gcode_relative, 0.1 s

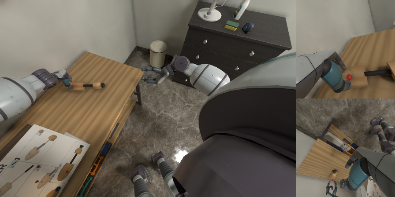R 563 -259 147, 65 76 1, -24 22 -94, 28, tips 21 25 154, 22 92 154, 9 55 92. L 813 204 74, 7 1 -100, -99 10 -6, 25, tips 21 -27 153, 22 -90 154, 9 -55 92. Base. Camera 128 -32 749, 39 -23 -89, -51 -86 0

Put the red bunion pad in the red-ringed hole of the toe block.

T1 G91 G1 X0.0 Y0.0 Z0.0 A0.0 B0.0 C0.0 S28.4
T2 G91 G1 X2.8 Y0.9 Z14.5 A0.0 B0.0 C0.0 S25.3
